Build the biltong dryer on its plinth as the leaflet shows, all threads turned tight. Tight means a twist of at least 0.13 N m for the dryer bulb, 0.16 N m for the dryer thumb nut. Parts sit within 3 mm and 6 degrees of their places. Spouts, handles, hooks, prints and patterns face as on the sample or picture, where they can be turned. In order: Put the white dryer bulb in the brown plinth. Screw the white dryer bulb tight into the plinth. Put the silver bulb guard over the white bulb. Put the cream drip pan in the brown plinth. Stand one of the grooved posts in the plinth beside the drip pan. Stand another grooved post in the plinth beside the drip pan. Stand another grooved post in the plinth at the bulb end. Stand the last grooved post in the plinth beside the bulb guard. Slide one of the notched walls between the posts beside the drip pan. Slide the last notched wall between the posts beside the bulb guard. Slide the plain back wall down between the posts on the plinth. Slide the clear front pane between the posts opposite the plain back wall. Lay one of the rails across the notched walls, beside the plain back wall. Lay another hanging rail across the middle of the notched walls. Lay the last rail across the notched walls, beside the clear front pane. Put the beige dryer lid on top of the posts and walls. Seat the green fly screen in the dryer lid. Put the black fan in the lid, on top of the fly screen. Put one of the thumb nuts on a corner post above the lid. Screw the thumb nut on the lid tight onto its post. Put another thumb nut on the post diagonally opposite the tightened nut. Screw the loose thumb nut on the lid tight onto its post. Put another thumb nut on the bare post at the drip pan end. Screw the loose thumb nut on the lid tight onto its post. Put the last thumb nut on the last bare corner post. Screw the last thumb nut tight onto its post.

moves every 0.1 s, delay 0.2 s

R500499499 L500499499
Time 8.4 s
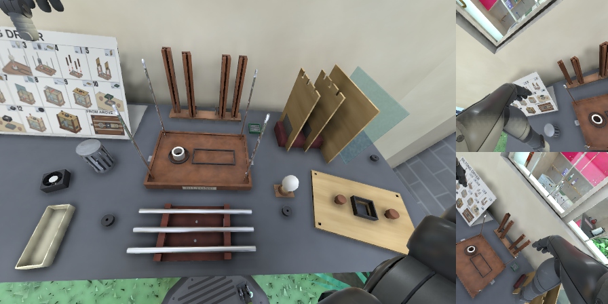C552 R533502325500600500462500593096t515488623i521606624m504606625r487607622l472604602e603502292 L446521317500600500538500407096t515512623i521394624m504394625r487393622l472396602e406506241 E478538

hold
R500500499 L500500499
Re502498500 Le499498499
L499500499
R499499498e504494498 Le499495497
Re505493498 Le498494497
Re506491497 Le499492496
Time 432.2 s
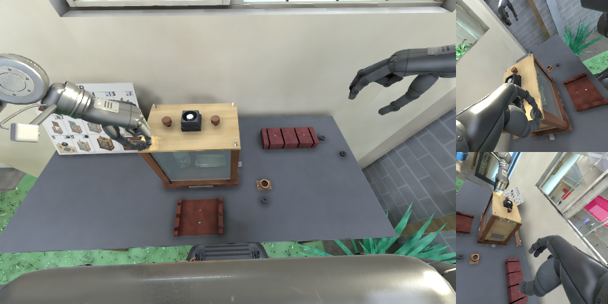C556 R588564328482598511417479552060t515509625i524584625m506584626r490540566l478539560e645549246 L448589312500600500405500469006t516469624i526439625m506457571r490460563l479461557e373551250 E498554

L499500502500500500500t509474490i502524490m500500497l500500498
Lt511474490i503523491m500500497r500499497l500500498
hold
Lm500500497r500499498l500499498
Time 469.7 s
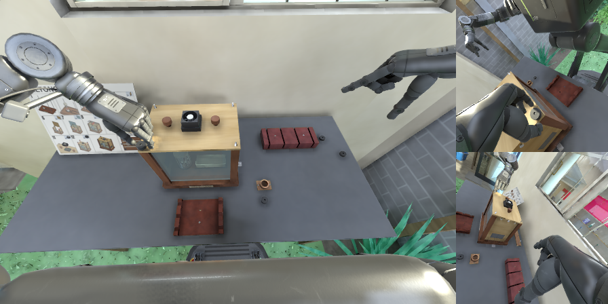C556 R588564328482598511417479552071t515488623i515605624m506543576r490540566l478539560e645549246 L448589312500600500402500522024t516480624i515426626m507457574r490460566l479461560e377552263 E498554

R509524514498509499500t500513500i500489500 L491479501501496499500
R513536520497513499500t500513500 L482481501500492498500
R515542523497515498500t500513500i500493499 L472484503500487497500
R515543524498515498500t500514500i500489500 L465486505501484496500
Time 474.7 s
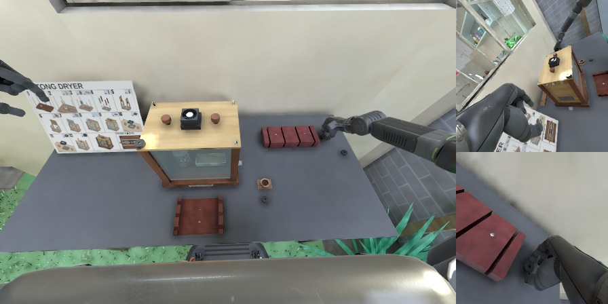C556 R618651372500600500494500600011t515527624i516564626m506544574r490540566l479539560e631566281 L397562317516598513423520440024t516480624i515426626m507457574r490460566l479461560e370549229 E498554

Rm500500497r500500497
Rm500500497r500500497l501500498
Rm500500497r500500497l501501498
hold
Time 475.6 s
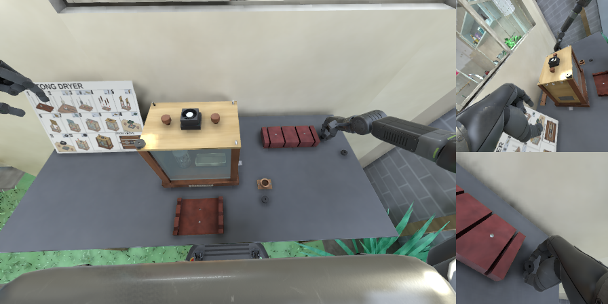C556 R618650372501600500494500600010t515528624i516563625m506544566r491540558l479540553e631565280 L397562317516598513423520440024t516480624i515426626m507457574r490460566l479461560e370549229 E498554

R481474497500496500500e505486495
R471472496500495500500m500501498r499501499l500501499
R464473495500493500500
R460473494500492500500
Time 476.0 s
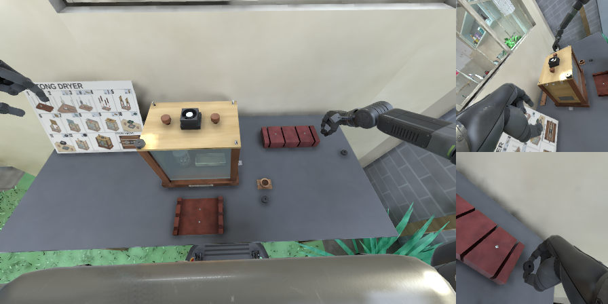C556 R612640371500600500490500599010t515528624i516563625m507544563r491541557l479541551e633561278 L397562317516598512423520440024t516480624i515426626m507457574r490460566l479461560e370549229 E498554

R457471494499492500500r500502499
R456470494500492500500
R456471493500491500500e497490506
R456471494499491501500e495489509
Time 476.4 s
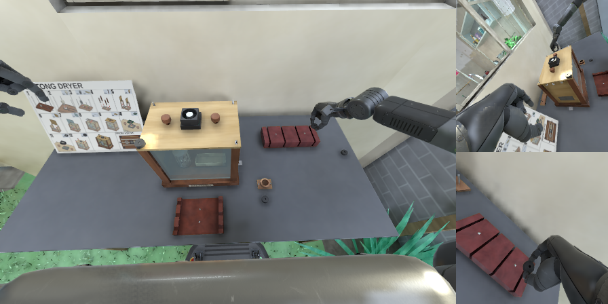C556 R594627368500600500478500598011t515528624i516563625m507545562r490543556l478541551e634557278 L397562317516598513423520440024t516480624i515426626m507457574r490460566l479461560e370549229 E498554

R456471494499491501500e493490512
R456471494500492500500
R456470494500492500500
R457470494500491500500
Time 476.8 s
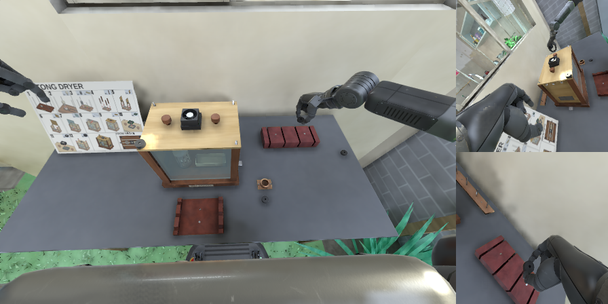C556 R574615365500600500465500594011t515528624i516563625m507545562r490543556l478541551e632553282 L397562317516598512423520440024t516480624i515426626m507457574r490460566l479461560e370549229 E498554

R457471494500491501500
R456471493500491501500e484486519
R457471493500492500500
R456470493500492500500
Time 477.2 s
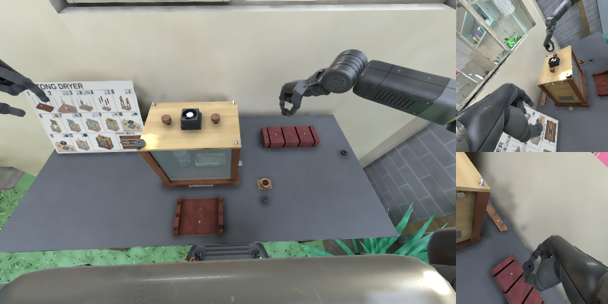C556 R555603362500600500453500588011t515528624i516563625m507545562r490543556l478541551e627550288 L397562317516598513423520440024t516480624i515426626m507457574r490460566l479461560e370549229 E498554

R457471494499492500500
R458471494499491501500
R458470494500491501500
R459472494500492500500e474483518
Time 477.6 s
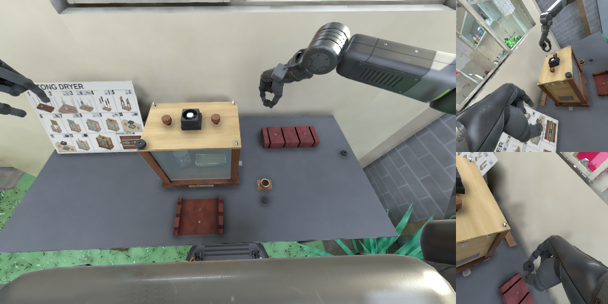C556 R536590359500600500443500582011t515528624i516563625m507545562r490543556l478541551e618544297 L397563317516598512423520440024t516480624i515426626m507457574r490460566l479461560e371549229 E498554

R462474494500493500500e475483515
R466478494500493500500e476487512
R471483495501493501500
R480498497500494501500
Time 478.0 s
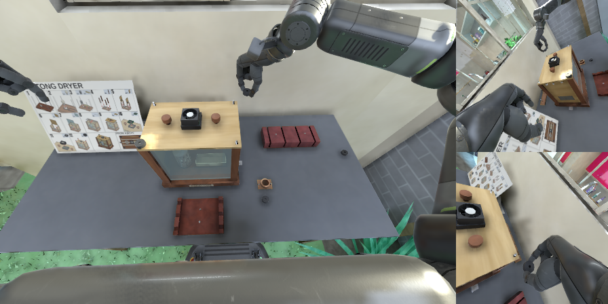C556 R518578356500600500433500574011t515528624i516563625m507545562r490543556l478541551e607537304 L397562317516598513423520440024t516480624i515426626m507457574r490460566l479461560e371549229 E498554

R489510498500494501500
R495516498500496500500
R499513499500497500500
R500508499
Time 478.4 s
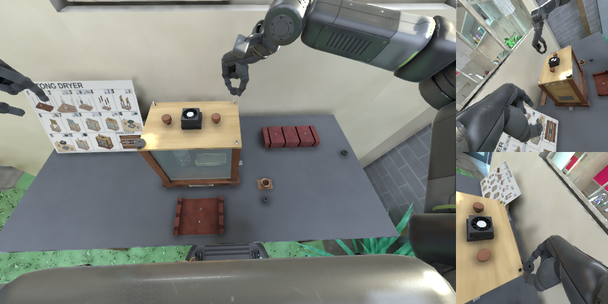C556 R510579355500600500426500568011t515528624i516563625m507545562r490543556l478541551e601536308 L397562317516598513423520440024t516480624i515426626m507457574r490460566l479461560e371549229 E498554

R501503500
hold
R502500499
hold
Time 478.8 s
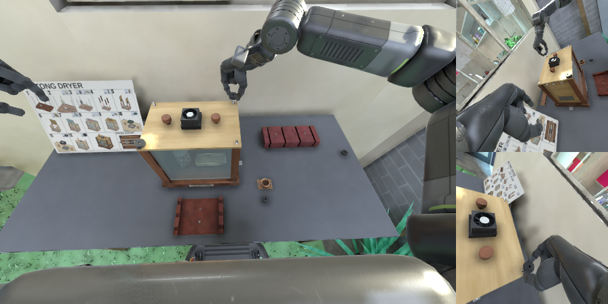C556 R509582355500600500425500566011t515528624i516563625m507545562r490543556l478541551e600538308 L397562317516598513423520440024t516480624i515426626m507457574r490460566l479461560e371549229 E498554

R501499499
hold
R502501500
R503503501
R502504500
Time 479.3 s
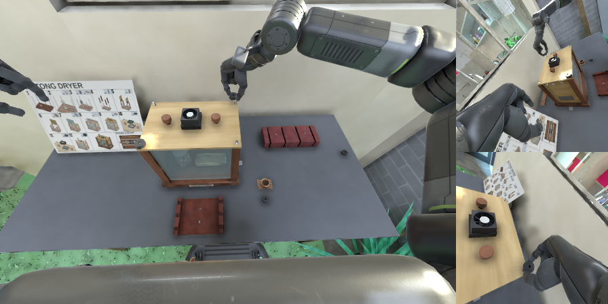C556 R509582354500600500425500566011t515528624i516563625m507545562r490543556l478541551e601538308 L397562317516598512423520440024t516480624i515426626m507457574r490460566l479461560e371549229 E498554

R501504500
R501505499
R501505499
R501504499
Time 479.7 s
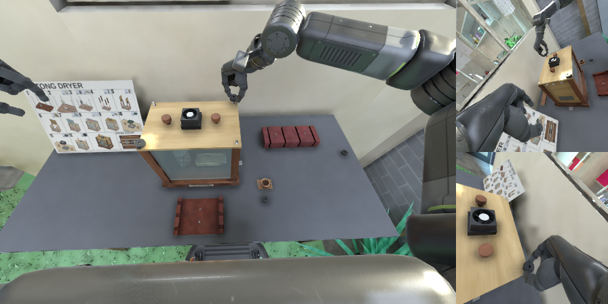C556 R510584355500600500425500566011t515528624i516563625m507545562r490543556l478541551e601539308 L397562317516598512423520440024t516480624i515426626m507457574r490460566l479461560e371549229 E498554

R501503499
hold
hold
Rt500506499i500494499
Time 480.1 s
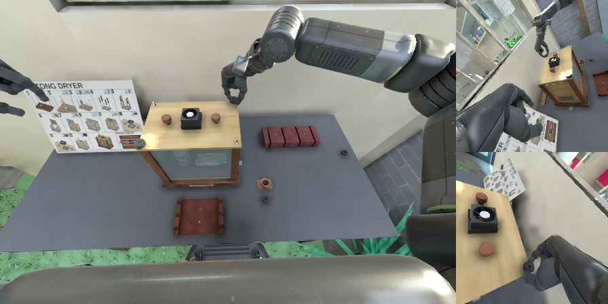C556 R510586355500600500425500566011t515528624i516563625m507545562r490543556l478541551e601541309 L397562317516598513423520440024t516480624i515426626m507457574r490460566l479461560e371549229 E498554

Rt500502500i500498500
Rt500499500i500501500
R501501500t500499500
Rt500498500i500502500
Rt500497500i500502500
Rt500494500i500507500m500500502r500499501l500499501
Rm500499506r500499502l501498503
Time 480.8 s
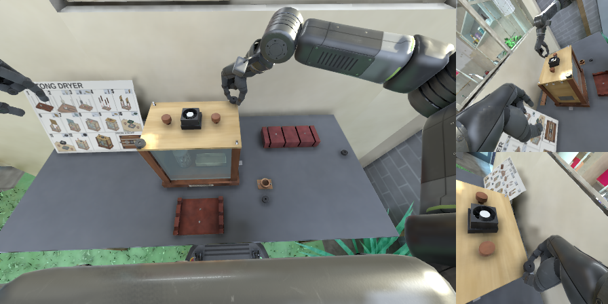C556 R510587355500600500425500566014t515526624i515565626m507545562r490543556l478541551e601541309 L397562317516598512423520440024t516480624i515426626m507457574r490460566l479461560e371549229 E498554

Rt500498500m500498507r500498506l500498505
Rm500499507r500499504
R502499498m500500506r500497504
R505499495r500499505l501500502
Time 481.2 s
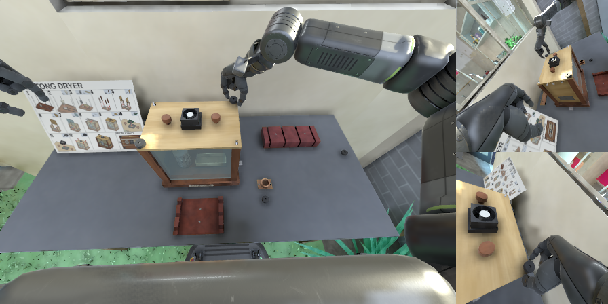C556 R510587355500600500425500566021t515521624i515572626m507543569r490541560l478539555e601541309 L397562317516598512423520440024t516480624i515426626m507457574r490460566l479461560e371549229 E498554

R509500493
R515500497501500500500m500500501l501500502
R520500501l500500502e513499492
R521500494r500500501
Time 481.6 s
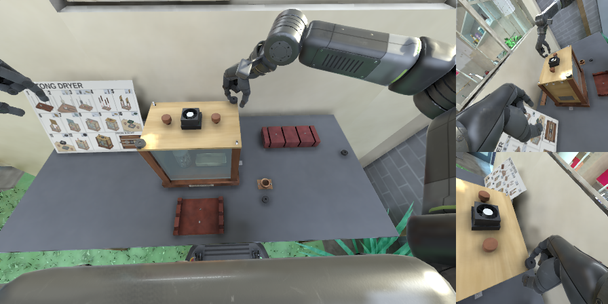C556 R512587353500600500425500566022t515522624i515574626m507544573r490540565l479539557e603541307 L397562317516598512423520440024t516480624i515426626m507457574r490460566l479461560e371549229 E498554

R517499483i500495499
R503499477i500493499
R488499478i501493499
R477499490
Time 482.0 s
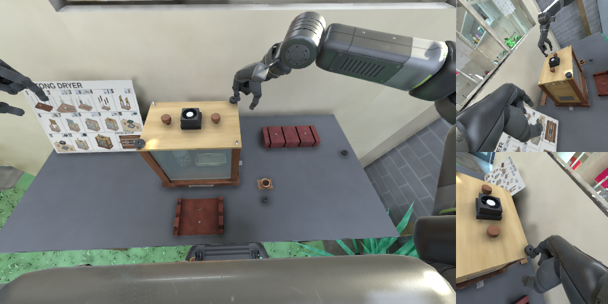C557 R519587350500600501426499567022t515522624i514575625m507543574r490540566l479539559e610541303 L397562317516598512423520440024t516480624i515426626m507457574r490460566l479461560e370549228 E498554

R476500506i501501500
R487501517i500505501
R501501522i499508501
R515500518i498509501
